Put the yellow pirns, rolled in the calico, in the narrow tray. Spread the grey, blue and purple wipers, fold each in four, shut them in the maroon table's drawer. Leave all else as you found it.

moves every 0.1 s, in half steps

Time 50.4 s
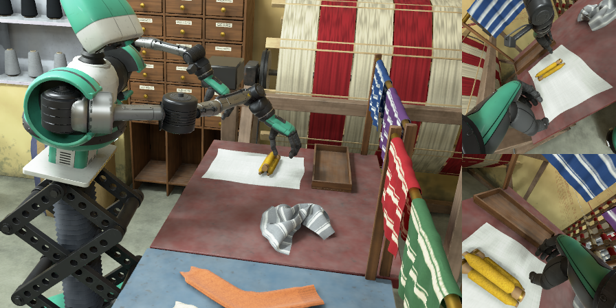C523 R548659629503600499599497484036t515522625i521572625m504572625r488573621l473574610e469606566 L493640668492600501402492518036t515479624i521428625m504428625r487427622l472425610e405589725

hold
hold
R502500495 L508502498
R502500492500498500500 L519504497
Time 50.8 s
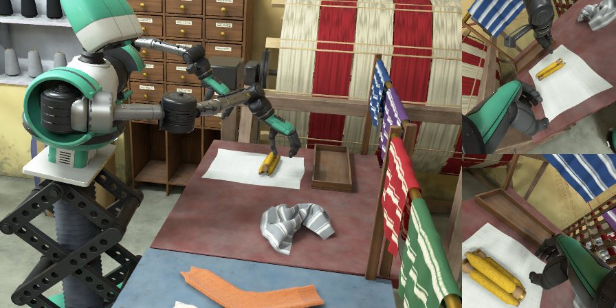C523 R548659630504600499599496485036t515522625i521572625m504572625r488573621l473574610e469606566 L493640669492600501402492518036t515479624i521428625m504428625r487427622l472425610e406589725

R504502486 L535510497499502498500
R506504481500496500500 L553514497
R511506474500494500500 L572520495500504496500
R513506468501494502500 L587522492500504496500
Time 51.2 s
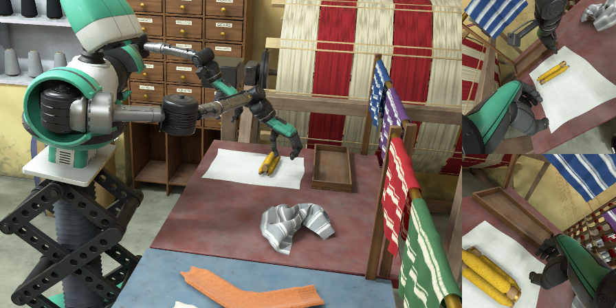C523 R549660626504600499599496487036t515522625i521572625m504572625r488573621l473574610e470607562 L503643668493600501402493520036t515479624i521428625m504428625r487427622l472425610e416594726

R514508463501494502500 L596526492500504496500
R512508464501492502500 L597526491499504494500
R512510467500492500500 L598528493499504494500
R509512470500494500500 L598526493501504493500
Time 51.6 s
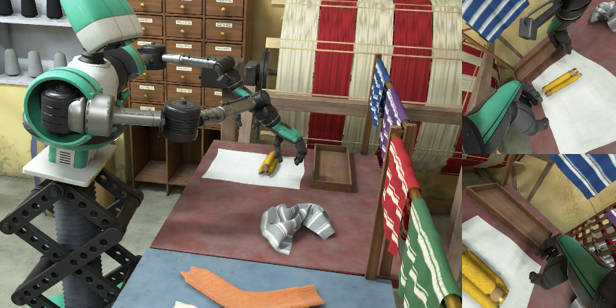C523 R552662619503600500600497492036t515522625i521572625m504572625r488573621l473574610e471608554 L523648666496600500403496523036t515479624i521428625m504428625r487427622l472425610e432605722

R507516476500496500500 L600526492501504493500
R508518480500496500500 L600526492499504494500e571534462
R506520486 L600526492499504494500
R504520491 L598526493501504493500
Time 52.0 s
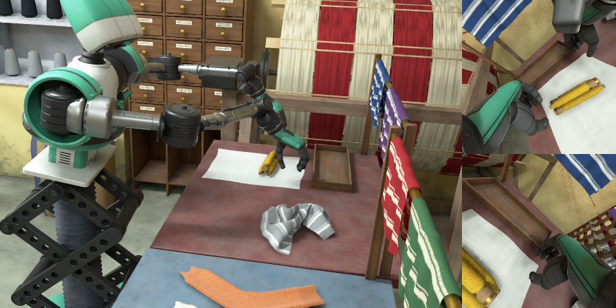C523 R554665615503600500600497495036t515522625i521572625m504572625r488573621l473574610e472611551 L543654664499600499403499526036t515479624i521428625m504428625r487427622l472425610e447612715

R503518496 L592528494501504493500
R501518497 L584532496499504494500
R500516500 L564538497
R500516500 L547544500500502496500
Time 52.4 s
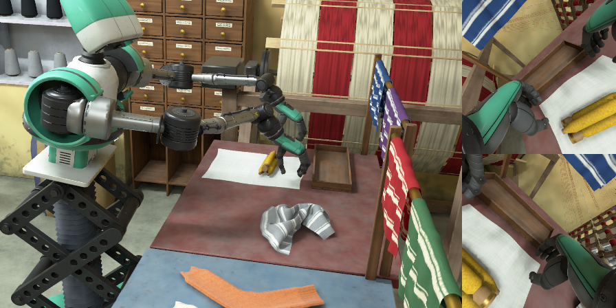C523 R554669614503600500600497495036t515522625i521572625m504572625r488573621l473574610e471612551 L560661663501600499404501528036t515479624i521428625m504428625r487427622l472425610e459618704

R500516500 L529544503
R500516500 L518542504
R500514500 L511534503
R500510500 L508528502
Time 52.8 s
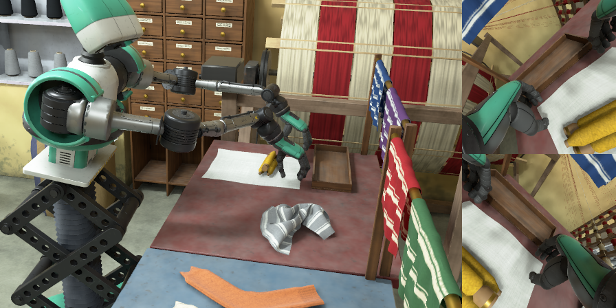C523 R554673614503600500600497495036t515522625i521572625m504572625r488573621l473574610e471614552 L565669664502600499404502529036t515479624i521428625m504428625r487427622l472425610e461621701

R499508498 L505520502
R500504500 L504512500
Re501494502
L500500500
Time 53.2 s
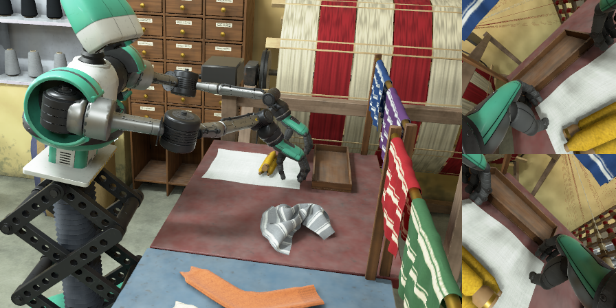C523 R554674614503600500600497495036t515522625i521572625m504572625r488573621l473574610e471614552 L566673664502600499404502529036t515479624i521428625m504428625r487427622l472425610e462622699

hold
hold
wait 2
R498502501 L500500500
R498504501 L498502501
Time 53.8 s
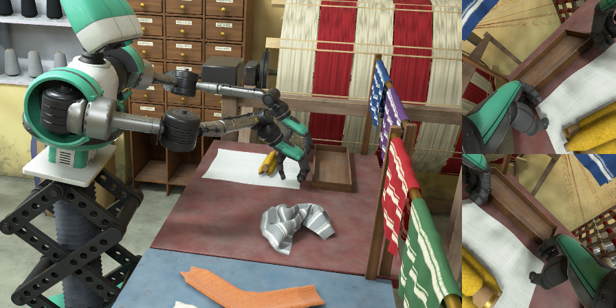C523 R554674614503600500600497495036t515522625i521572625m504572625r488573621l473574610e471614552 L566673664502600499404503529036t515479624i521428625m504428625r487427622l472425610e462622700

R497506499 L497504499
R497508499 L497506499
R497510499501498502500 L497508499
R498510501 L498508501
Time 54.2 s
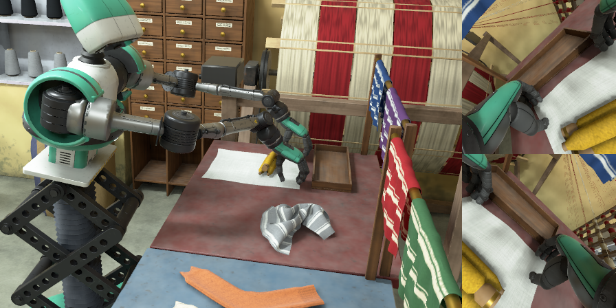C523 R554676614502600500600498496036t515522625i521572625m504572625r488573621l473574610e471615552 L565674664502600499404503529036t515479624i521428625m504428625r487427622l472425610e461623700

R498510501 L498508501
R498508501 L498506501
R498506501 L498506501
R498504501 L500504500
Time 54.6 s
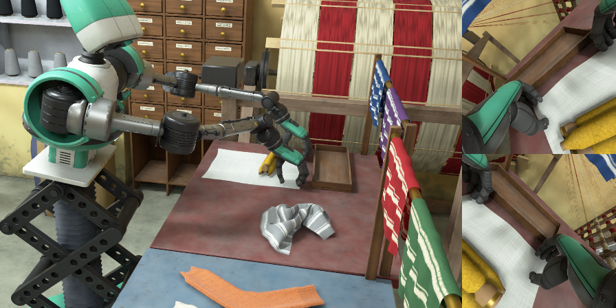C523 R554677615502600500600498496036t515522625i521572625m504572625r488573621l473574610e471616553 L565676664502600499404503529036t515479624i521428625m504428625r487427622l472425610e461623700

hold
hold
R500504500
hold
hold
Rt501499500
hold
L500502500
hold
Rt501498500
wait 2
R496504500t501500500m500499500r500496500l500496500 L498502501t500497500i500501500r500505500l501505500
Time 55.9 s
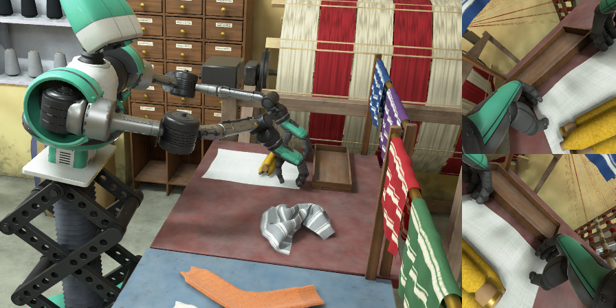C523 R554678615502600500600498496036t515522624i521572625m504572625r488573621l473574610e471616553 L565676664502600499404503529036t515479624i521428625m504428625r487427622l472425610e461623699

Rt501508499i499496499m500497499r500494500l500495500 L496502502t501490498i500505499m500502499r500506500l501506500
R496502500t501516497i499492499m500495499 L496502502t501483496i500509498m500504499
R496502500t502520495i499490498m500494498l500497500 L496502502t502479495i500511498m500506499r500503500l500503500
R496502500t501517496i500491499m500494499r500498500l500497500 L496500502m500505499r500502500l500502500
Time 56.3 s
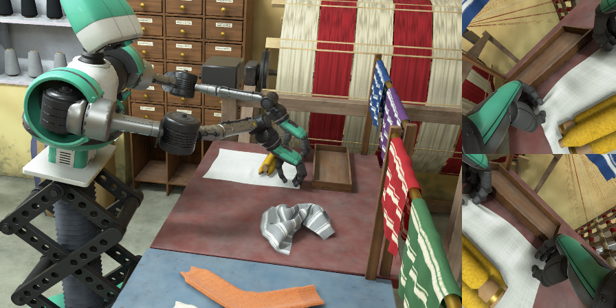C523 R553678615502600500600498496012t517538621i520564624m504567624r488567621l473569610e471616552 L565676664502600499404503529011t516461621i521437624m504433624r487433622l473431610e461623700

R495500498t501511497i500493499m500494499r500496500l500496500 L494500501t501490497i500506499m500505499r500503500l500503500
R493500499i500495499m500495500r500495500l500495500 L494500501t500494498i500505499m500505499r500504500l500505500
Rt498489505i501503502m500499502 Lt498511505i500498502m500501502r500504500
R496500500t498486505r500497500 L496498500i500498503m500501502
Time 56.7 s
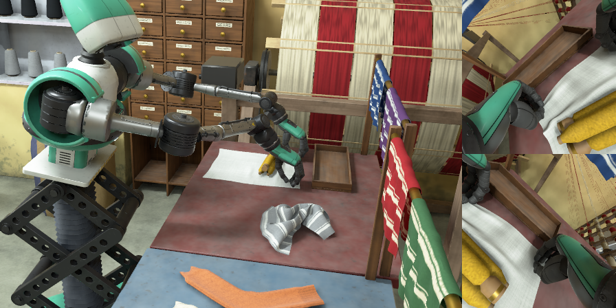C523 R552678615502600500600498496006t516540622i521561624m504562624r488562621l473564610e471616551 L564676664503600499404503529006t516459621i521441624m504437624r487437622l473436610e460623701

R496500500t499492503i500503501m500502501r500497500l500497500 L496498500t498510505i500498502m500501502r500504500l500503500
R494502501t499497502i500500501m500499501r500499500 L495502503i500502501m500504501
R494502501t500501501i500496500m500495500r500496500l500495500 L495502503t500497499i500502499m500501499r500505500l500505500
Rt500501501m500496500r500496500l500494499 L495504503t501489497i500507498m500503499r500505500l500505500
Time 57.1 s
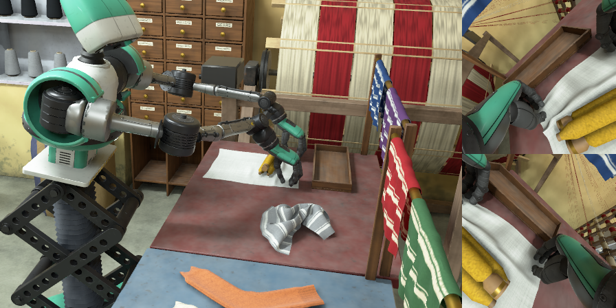C523 R551678615502600500600498496008t515537624i521560625m504560625r488559621l472560610e471616550 L563676665503600499404503529009t515464624i520441625m504439625r487442622l472440610e459623702

R496502500t500502501i500495500m500495500r500496500l500494499 L496504502t502481493i500511496m500504498
Rt500502501i500496500m500495500r500495500l500494500 L498502501t502481493i500510497m500505499
Rt500502500i500496500r500496500l500495500 Lt501488495
Rt500503500i500495500m500495500r500495500l500495500 Lr500501500l500501500
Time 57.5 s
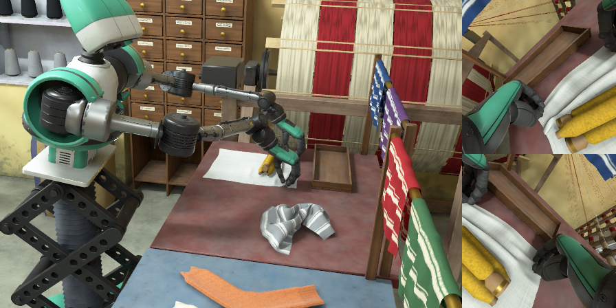C523 R550678615502600501600498496001t515540624i521555625m504555625r488553621l472553609e471616549 L562676665503600499404503529000t515453621i521445624m504444624r487445622l472443610e459623702

Rt500504500i500495500m500495500r500495500l500495500 Lt502490496i499508497m500502499r500502500l500502500
Ri500495500m500495500r500495500
Rt500505500i500494499m500494500r500496500 Li499509497
Rt500506499i500494498
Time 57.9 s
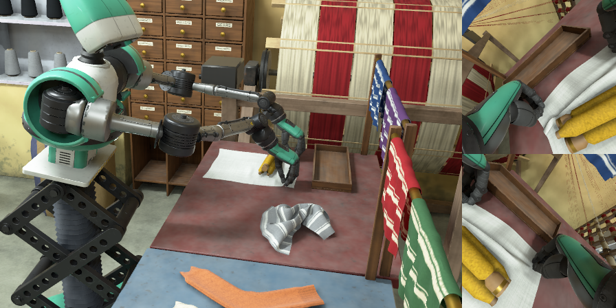C523 R550677615502600501600498496000t515542625i521551626m504549626r488548622l472549609e471616549 L562676665503600499404503529000t514453621i521445624m504444623r487447622l472445610e459623702

hold
Rt501509497i499495498m500497498 Lt503490496m500502500l500501500
Rt502516493i498491497m501496497 Lt501508504i500499501m500498502r500503500l500503500
Rt503523490i498487495m501494496 Lt501505504i500502501m500501502r500506500l500506500
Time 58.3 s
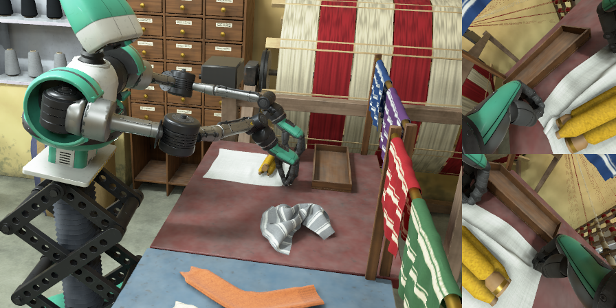C523 R550678615502600501600498496000t514544624i521551626m504547625r488547622l472549609e471616549 L562676665503600499404503529000t514456623i521446625m504444624r487448622l472446610e459623702

Lt501503503i500503501m500502502
Lt501497500i500504500m500504500
Lt500495500i500505499m500505500
Li500506499m500505500
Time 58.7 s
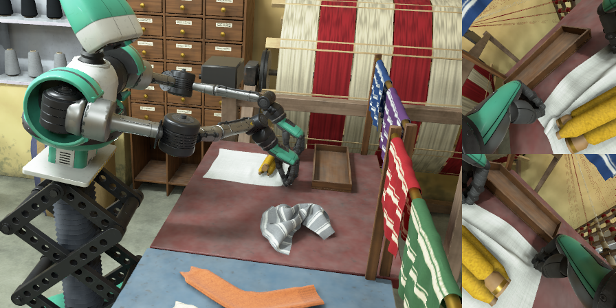C523 R550678615502600500600498496000t514546624i522550626m504547625r488547622l472549609e471616549 L562676665503600499404503529000t514457625i521447626m504448626r487453622l472451610e459623702

Lm500505500
Lt501494498m500503499
Lt502485495i499510497m500505498
Lt503476491i499514495m500506497
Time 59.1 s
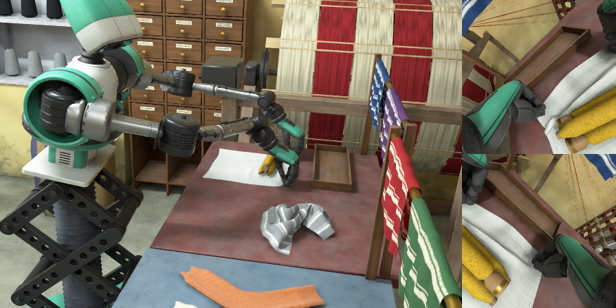C523 R550678615502600500600498496000t514546624i522550626m504547625r488547622l472549609e471616549 L562676665503600499404503529000t514456625i521449626m504451626r487453622l472451610e459623702

Lt503480492i499512495m500505497r500499500l500499500
Lt502493497i499502499m500497499r500494500l499495500
L504502498501500502500t501501499i498501499m500496500r500495500l500496500
L504504500502500504500t501509500i500494500m499489502r500491500l500489500
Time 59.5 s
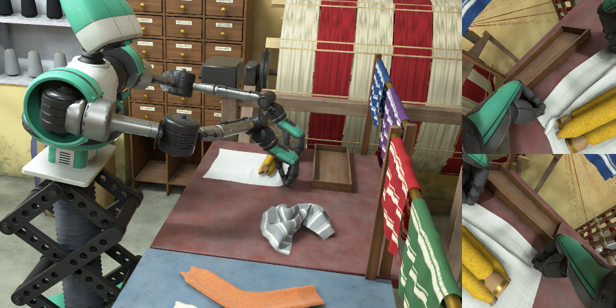C523 R550678615502600500600498496000t514546624i522550626m504547625r488547622l472549609e471616549 L562676665502600499404502529000t514456624i521448626m504449625r487448622l472447610e459623702

L506504499t501505500i499499500m500497501r500497500l501497500e508492494
Lt501508500i500492500m501494500r500493500l500494500
L504502500t501505500i499494500m501497500r500497500l500498500
L504504500t500509500i499487499m501491500r500492500l500492500
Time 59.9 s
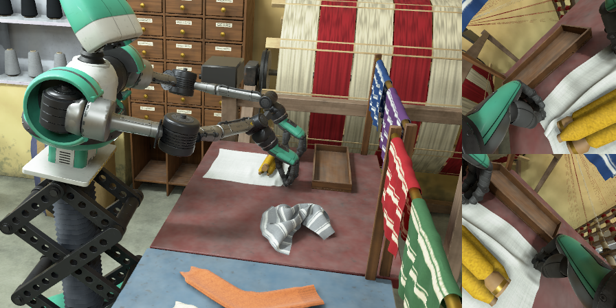C523 R550678615502600500600498496000t514546624i522550626m504547625r488547622l472549609e471616550 L563676665501600500404501529005t515463624i521443625m504443625r487441622l472440610e460622701

L504502500t500504500i499492499m500497500r500498500l500497500
L504502500t500510500i500488499m500491500r500493500l501493500
R500502500 L504502500i500493500r500496500
L504502498t500515500i501493501m500487500r500491500l501492500
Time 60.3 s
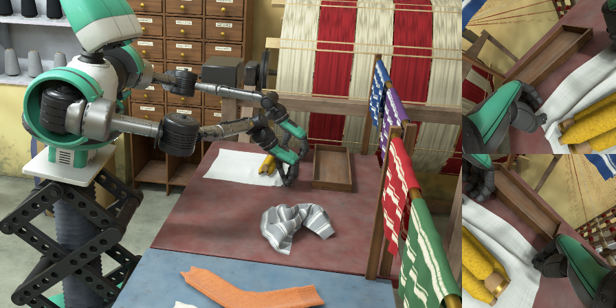C523 R550678615502600500600498496000t514546624i522550626m504547625r488547622l472549609e471616549 L564676664501600500404501529022t515470623i520431624m504434625r487435622l473433610e461622700

L504500498i501498502m500494501r500495500l500495500
L504500498t500515500i501496501m500494500r500493500l500492500
L504502500t500511500i500495500m500496500r500494500l500493500
L504502500t500503500i500492500m500496500r500494500
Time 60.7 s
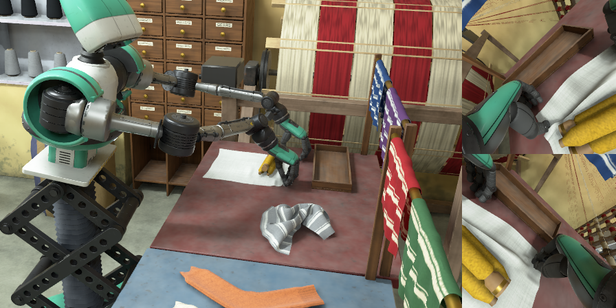C523 R550678615502600500600498496000t514546624i522550626m504547625r488547622l472549609e471616549 L565676664501600500404501529043t515485624i521429625m504426625r487426622l473424610e461622700

Lt500498501i500492501
L502502499501500497500t500496501
L500504500499500494500i500496501
L500506500499500494500t500497500
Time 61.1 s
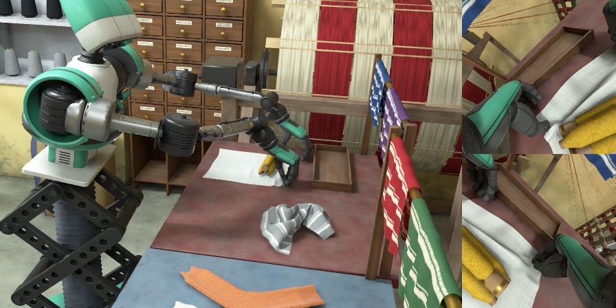C523 R550678615502600500600498496000t514546624i522550626m504547625r488547622l472549609e471616549 L565676664504600499404504529046t515484625i521422626m504425625r487424622l473423610e461622700

L499508503498500496500i500502500
Lt500496500i500503499
L500510500499500498500
Lt500496500
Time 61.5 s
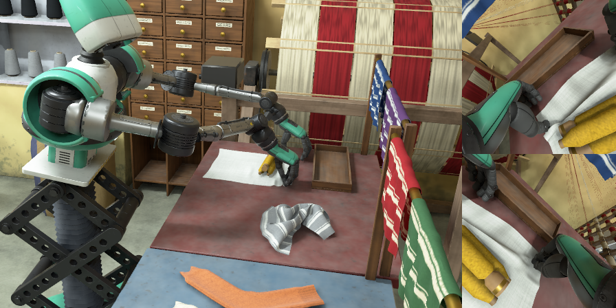C523 R550678615502600500600498496000t514546624i522550626m504547625r488547622l472549609e471616550 L565676664505600499404505529044t514484625i521424625m504425625r487424622l473423610e460623701

Lt500495500
L503510501i500502500m500502500r500502500
Li500501500m500501500r500506500l500505500
Lt501488498i500505499m500503499
L503510501t502481496i500508499m500504499l500505500
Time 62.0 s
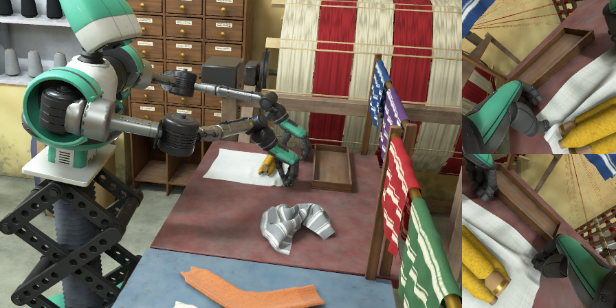C523 R550678615502600500600498496000t514546624i522550626m504547625r488547622l472549609e471616550 L565676664505600499404505529041t514482624i521426625m504426625r487429622l473426610e460623701

Lt502484497i500506499r500502500
Lt502485496i500507499m500505499r500503500l500503500
L502504499t501492499i500505500m500505500r500504500l500504500
Lt499513503i500496501m500499501r500498500l500498500
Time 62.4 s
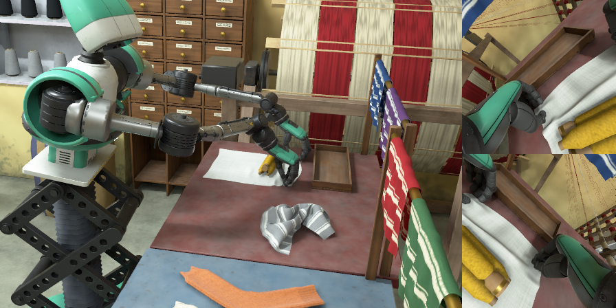C523 R550678615502600500600498496000t514546624i522550626m504547625r488547622l472549609e471616549 L565676664505600499404505529014t517462620i521435624m504432624r487432622l473430610e460623700

Lt498516504i500493502
Lt498512503i500494502m500498501r500498500l500498499
Lt499509503i500500501
L501506502t499503502m500502500r500503500
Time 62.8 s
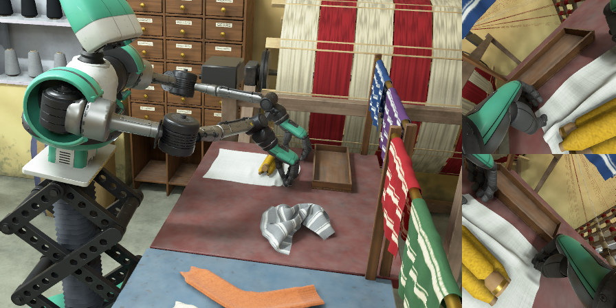C523 R550678615502600501600498496000t514546624i522550626m504547625r488547622l472549609e471616549 L566676664505600498404506529027t515471623i521429626m504430625r487430622l473428609e461623700

Lt500501501i500503500m500501500r500506500l500505500
L501508502t500494499i500505499m500503500r500506500l500506500
Lt500502500i500502499m500502500r501500500l500501500
Lt499501500i500501500m500501500r500501500l500501500
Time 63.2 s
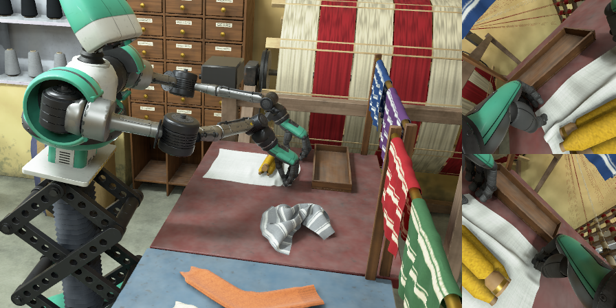C523 R550678615502600500600498496000t514546624i522550626m504547625r488547622l472549609e471616550 L566676664505600499404505529022t516470624i521434625m504433625r487435622l473433609e461623700

L503508501t500497500i500502500r500503500l500503500
Lt500491498i500506499m500502499
Lt501483495i500510497m500504498
Lm500504499r500502500l500502500
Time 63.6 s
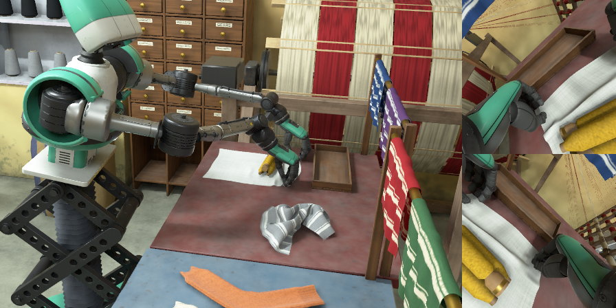C523 R550678615502600500600498496000t514546624i522550626m504547625r488547622l472549609e471616549 L566676664505600499404505529011t516463622i521439624m504435624r487438622l473436609e461623700

Lt499509502i500496501m500501501r500497500l500497500
L500502500i500492503
L500502500t499512504i500493503m500498502r500499500l500499500
Lt500499500i500500501m500499500r500503500l500504500
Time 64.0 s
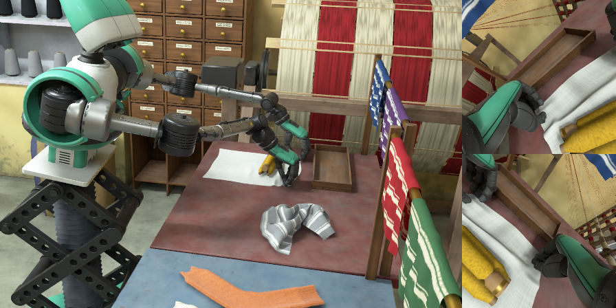C523 R550678615502600500600498496000t514546624i522550626m504547625r488547622l472549609e471616549 L566676664505600498404506529016t515466623i521436625m504436625r487436622l472434609e461623700

Lt501489497i500506498m500503498r500504500
Lt501486496i500508497m500504498r500504500
L501506502t502485495i500508497m500505498
L503504501i500506499l500501500
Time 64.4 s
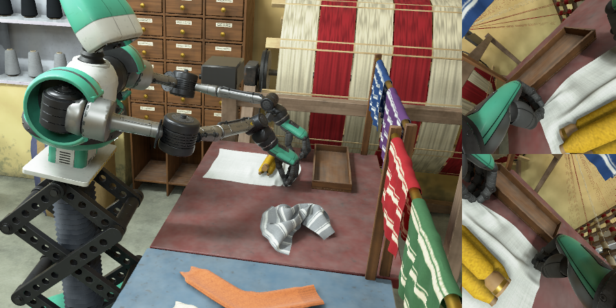C523 R550678615502600500600498496000t514546624i522550626m504547625r488547622l472549609e471616549 L566676664505600498404506529000t516455620i521442623m504439623r487440622l472438609e461623700

L502502499m500502500
Lt501492497i499505499r500501500l500502500
Lt501493498m500501501r500502500
Lt500495498i499504499l500502500
Lt500497499i500503499r500502500l500502500
Lt500500501i500502500
hold
Lt501493498i500505499m500502500r500501500l500501500
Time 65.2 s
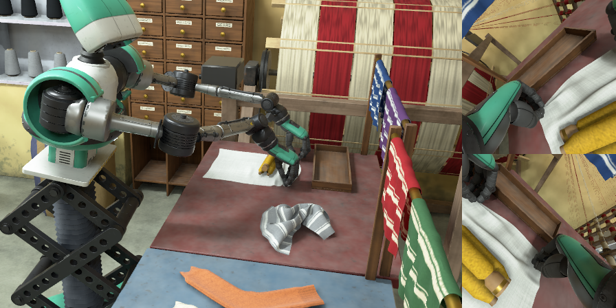C523 R550678615502600500600498496000t514546624i522550626m504547625r488547622l472549609e471616549 L567676663505600498404506529000t515456622i521443624m504442624r487444622l472442609e461623699

Lt502488495i500508498m500503499r500502500l500501500
Lt502487494i500508497m500504499l500502500
hold
Li499508497r500501500
Lt501490496m500503499
hold
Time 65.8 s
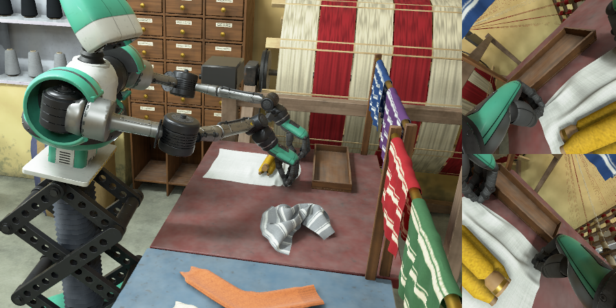C523 R550678615502600500600498496000t514546624i522550626m504547625r488547622l472549609e471616549 L566676663505600498404506529000t515453621i521444624m504443624r487446622l472444609e461623699

Li499509497l500501500
Lr500501500
Lm500504499
R502500499 L499502503
R502498499 L499500503t502489496
R502494499 L499498503t502489495l500501500
R503490501 L498492501i500509497r500501500
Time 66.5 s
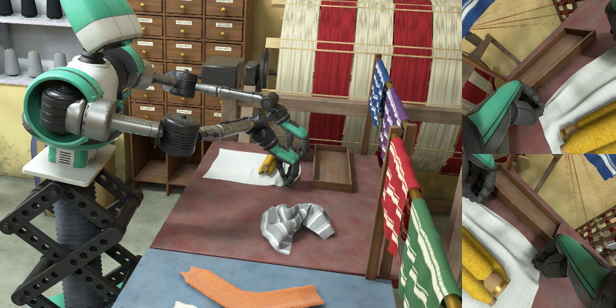C523 R550677615502600500600498496000t514546623i522550626m504547625r488547622l472549609e471616549 L566676664505600499404505529000t515452621i520444625m504444625r487447622l472445609e461623700

R503486501 L498488501t502488494i500510496m501504498
R500486500 L498484501t502489495
R500486500 L498484501
R502486499 L497484499
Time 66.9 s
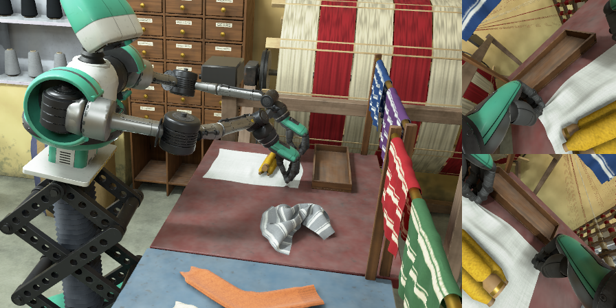C523 R551675615502600500600498496000t514546623i522550626m504547625r488547622l472549609e471615549 L566673664505600499404505529000t514450620i521444625m505446623r487448622l472446609e461622700

R502484499 L497486499
R502486499 L498488501
R502490499t501497501i499500500m500503501r500504500l500504500 L498490501
R500494500 L499492498
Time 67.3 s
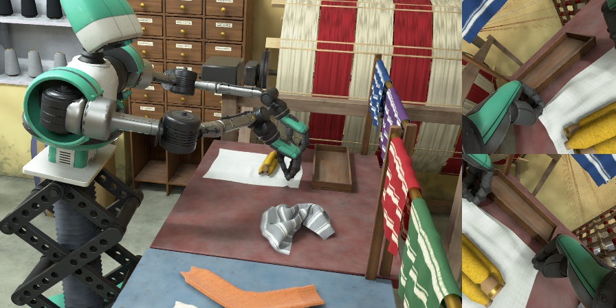C523 R551672614502600500600498496000t514545624i522552626m504548625r488549621l472550609e471614549 L566671664505600499404505529000t514450620i521444625m505446623r487448622l472446609e461621701

R500496500t501498500
Rt500502499i499497499m500501500 L500498500
Rt500501499i500498499m500501500
Ri500497499
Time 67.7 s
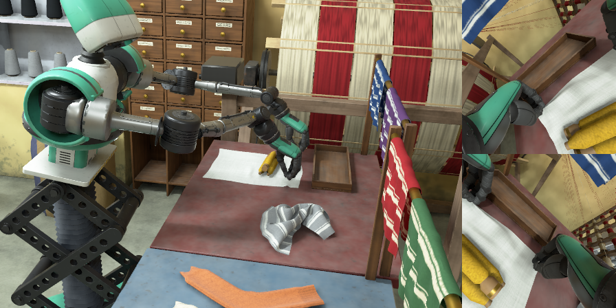C523 R551672614502600500600498496000t514544624i522552626m504549625r488551622l472553609e471613549 L566670664505600499404505529000t514450620i521444625m505446623r487448622l472446609e461621701

Rt500502499
Rt500503499
hold
Rt500502499
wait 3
Rt500500499i500499500m499503501r500502500l500502500
R503500501t500490501i501508501m499512502r500508501l499506500
R507500501499502498500t500479501i501517500m499516501r500519501l499514501
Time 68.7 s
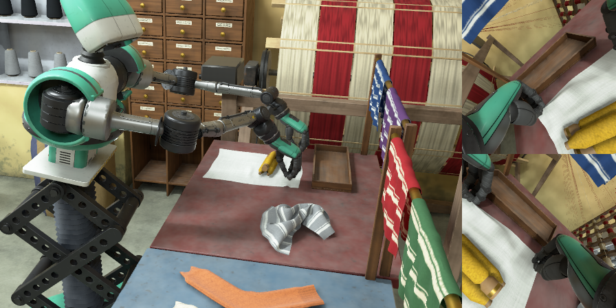C523 R551672614502600500600498496000t514542623i522553627m503553626r488553622l472554609e471613549 L566671664505600499404505529000t514450620i521444625m505446623r487448622l472446609e461621701

R512502501t500478501i500516499m500516500r500516500l501515500
R515504499499502498500i499515498m501511499r500509499l501515500
R517506498t500493500m501509500r500507499l501510499
R517506498499504498500m500505500
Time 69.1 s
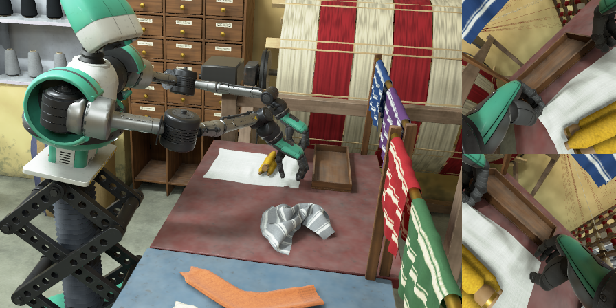C523 R554673614503600500600497495034t514521624i522571626m504570626r488569621l472572610e471614552 L566671664505600499404505529000t514450620i521444625m505446623r487448622l472446609e461621701

R515508499m500503500r500504500
R512508501t501501500
R508510498502502499500
R504510500i499499500
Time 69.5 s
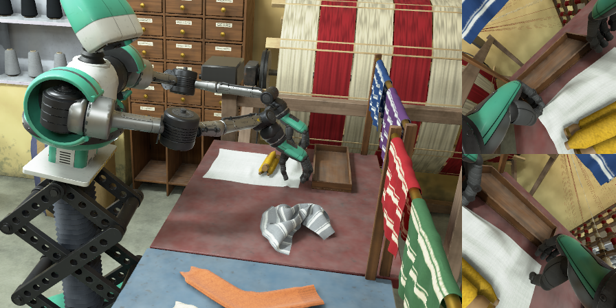C523 R557675614503600500600497493037t515521624i522573626m504573626r488573621l472575609e470614556 L566671664505600499404505529000t514450620i521444625m505446623r487448622l472446609e461621701

R502510499
R500508500
R500508500
R500508500
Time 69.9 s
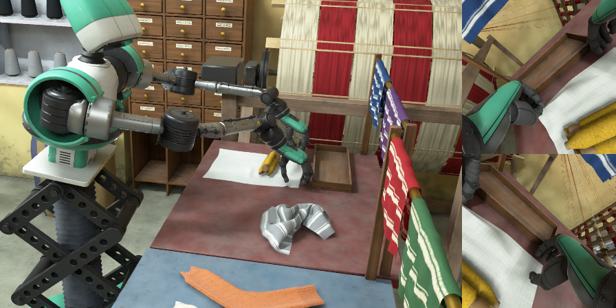C523 R557677614504600500600496492036t515521624i521572626m504573626r488573621l472575609e470615557 L566671664505600499404505529000t514450620i521444625m505446623r487448622l472446609e461621701

R500508500
R498506501
R498506501
R500508500
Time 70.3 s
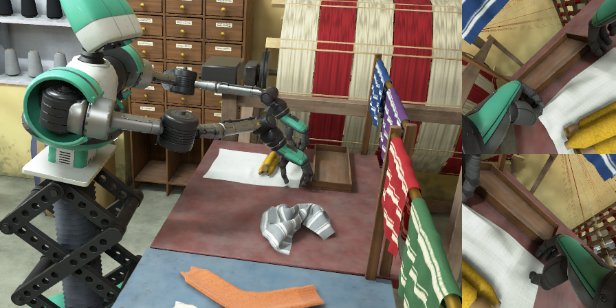C523 R557677614504600500600496492035t515522624i521572626m504573626r488573621l472575609e470616557 L565670664505600499404505529000t514450620i521444625m505446623r487448622l472446609e461621701

hold
Rt500499501
hold
hold
R497508499t500501500i500498500m500499500r500495500l500496500
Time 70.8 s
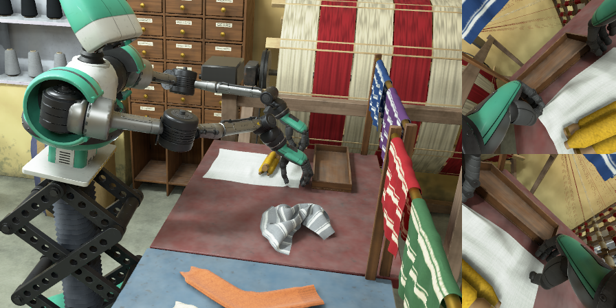C523 R557677614503600500600497493035t515522624i521572626m504573626r488573621l472575609e469616557 L565670664505600499404505529000t514450620i521444625m505446623r487448622l472446609e461621701

Rt501506499i500495499m500497499r500493500l500493500
R496508500t501512497i500492498m500495498r500493500
Rt501513497i500493498l500496500
R497506499t502516496i500492498m500495499r500498500l500498500
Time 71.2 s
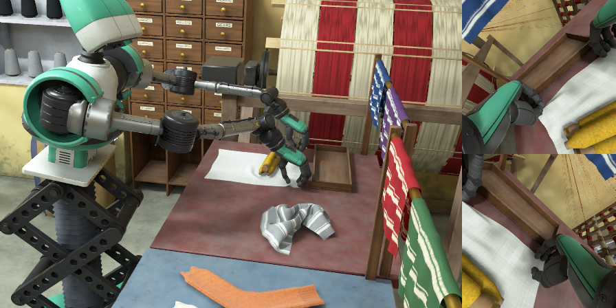C523 R556678615503600500600497493017t515533622i521564624m504568624r488565621l472568609e470616557 L565671664505600499404505529000t514450620i521444625m505446623r487448622l472446609e461621701

R496504497t502514496i500493498m500496499r500498500l500498500
R495502498i500494499m500496500r500498500l500498500
Rt500506498i500495499m500496500r500497500l500497500
R496500500t500503500r500497500l500497500
